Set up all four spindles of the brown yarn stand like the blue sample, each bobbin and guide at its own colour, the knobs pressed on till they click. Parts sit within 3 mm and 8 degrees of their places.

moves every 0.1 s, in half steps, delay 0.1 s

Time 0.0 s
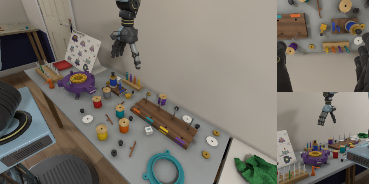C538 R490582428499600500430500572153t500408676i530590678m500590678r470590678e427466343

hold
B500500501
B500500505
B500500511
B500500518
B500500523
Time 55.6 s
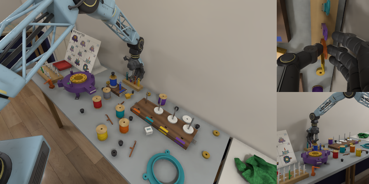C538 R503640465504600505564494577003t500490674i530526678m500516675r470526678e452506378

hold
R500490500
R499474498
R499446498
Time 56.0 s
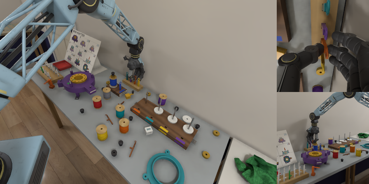C538 R503639465504600505564494577003t500492674i530526678m500518676r470526678e452506378

R498424497
R501404487
R502396470
R508406441
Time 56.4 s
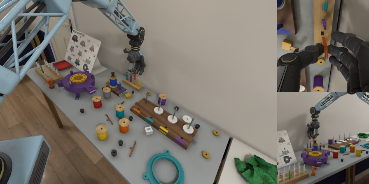C538 R503623464504600505564494577003t500492674i530526678m500518676r470526678e450497374

R511432413500502500500
R514466392
R516490383
R517510381
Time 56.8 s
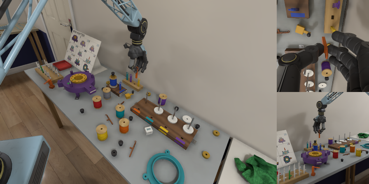C538 R505611446504600506564493576003t500492674i530526678m500518676r470526678e448481361

R516518383
R516522383497500499500
R516524383
R516530386
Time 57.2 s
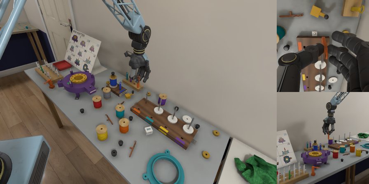C538 R509615419504600505564493576003t500492674i530526678m500518676r470526678e450469347

R514538394
R510552415
R509558440
R505558466
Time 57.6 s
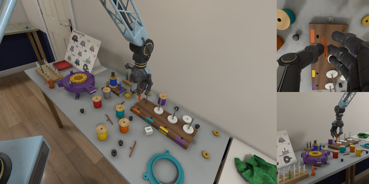C538 R511624401504600505564493577003t500492674i530526678m500518676r470526678e454468342

R503550482
R500538493
R501524497
hold
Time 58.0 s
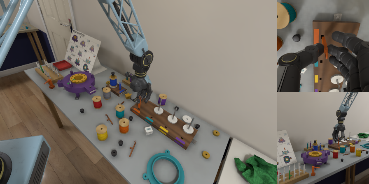C538 R511632399504600505564494577003t500492674i530526678m500518676r470526678e457471345

R500502500
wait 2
R500500500
R501504497503498501500
R500506496504498502500
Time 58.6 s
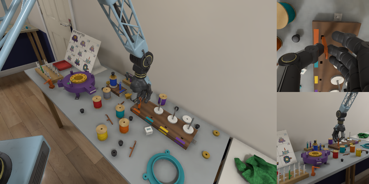C538 R511633398504600505564493577003t500492674i530526678m500518676r470526678e458471345

R501510494
R499510498
R500512500
R500510500
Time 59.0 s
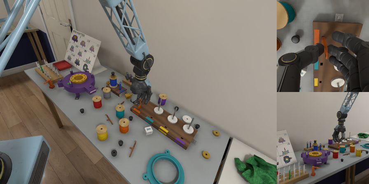C538 R511635398503600506563493577003t500492674i530526678m500518676r470526678e460472344

R500512500
R500512500
R500512500
R500510500
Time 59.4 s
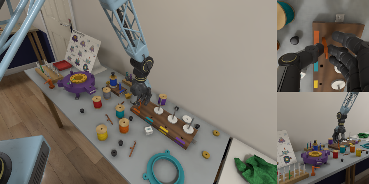C538 R512638398503600506564493577003t500492674i530526678m500518676r470526678e461473346

R500512500
R500510500
R500506500
R500500500
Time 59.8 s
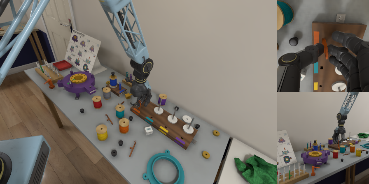C538 R512639398503600506564493577003t500492674i530526678m500518676r470526678e462475346

R500500500
hold
hold
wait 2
Rt500491500m500505499
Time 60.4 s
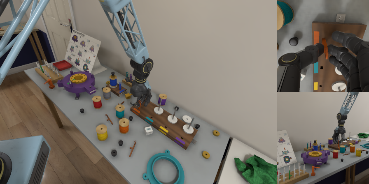C538 R512639398503600506564493577003t500492674i530526678m500518676r470526678e462474346

Rt500494498m500504499
Rt500494498m500504499
Rt500492500m500506501
Rt500489502m500503502
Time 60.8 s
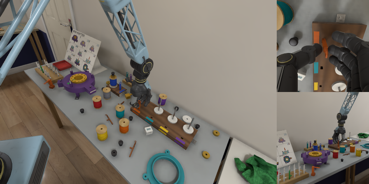C538 R512639398503600506564493577012t500486673i530526678m500522675r470526678e462475346

Rt500490503m500500502
hold
Rm500498501
Rm500499501
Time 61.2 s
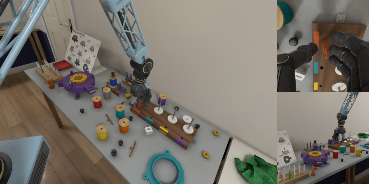C538 R512639398503600506564493577024t500476675i530526678m500523677r470526678e462475346

hold
hold
hold
hold
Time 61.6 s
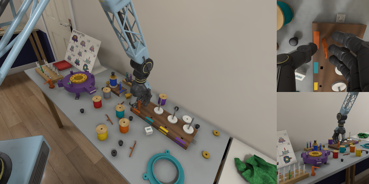C538 R512639398503600506564493577024t500476676i530526678m500522678r470526678e462475346

hold
R500488500
R500472500
R499446503
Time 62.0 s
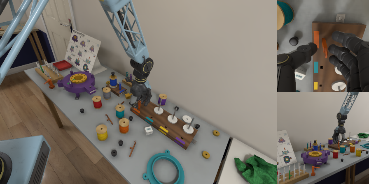C538 R512637398503600506564493577024t500476676i530526678m500522678r470526678e461473345

R498426508
R499412536
R497414563
R496440595
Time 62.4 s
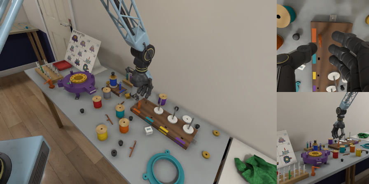C538 R512623402503600507564493577024t500476676i530526678m500522678r470526678e456468341

R498470613
R499500621
R497516623499500498500
R498522620
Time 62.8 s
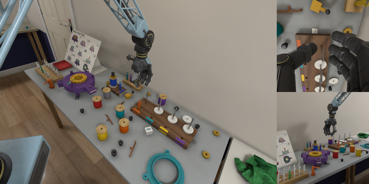C538 R511618425503600506564494577024t500476676i530526678m500522678r470526678e453472349

R497524615
R498524605
R498520591
R497514573500498500500
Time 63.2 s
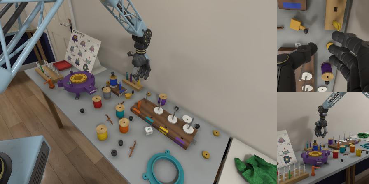C538 R511623449504600505564494577024t500476676i530526678m500522678r470526678e453489366

R499512558
R500508538502500499500
R501504523
hold
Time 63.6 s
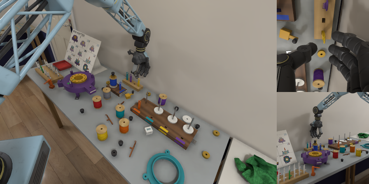C538 R510625458504600505563494577024t500476676i530526678m500522678r470526678e453496371

hold
R500500500
hold
hold
R500506500
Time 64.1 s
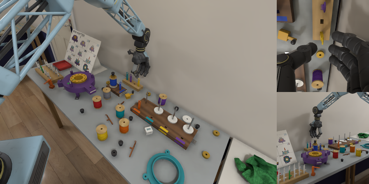C538 R510625459504600505563494577024t500476676i530526678m500522678r470526678e453496371

R500514500
R498528501
R498540501
R500548500498502501500
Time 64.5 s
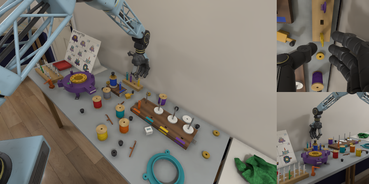C538 R510629459504600505563494577024t500476676i530526678m500522678r470526678e454497372

R500548500
R500538500500500500500
R499530498
R500520500
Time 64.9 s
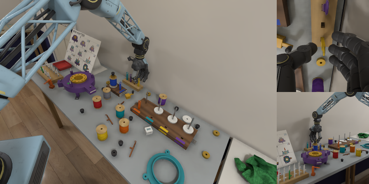C538 R510638459504600504564494577024t500476676i530526678m500522678r470526678e455503375

R500514500
hold
hold
hold
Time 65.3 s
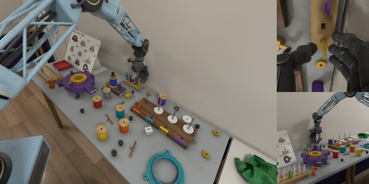C538 R510640459504600505564494577024t500476676i530526678m500522678r470526678e456504375

hold
Rt500514496m500490496
hold
Rt500514496m500490496
Rt500512497m500491497
Rt500511497m500490496
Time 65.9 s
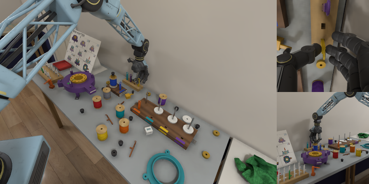C538 R510640459504600505564494577005t500487673i530526678m500515675r470526678e456504375

Rt500510498
Rt500510498
Rt500511497
hold
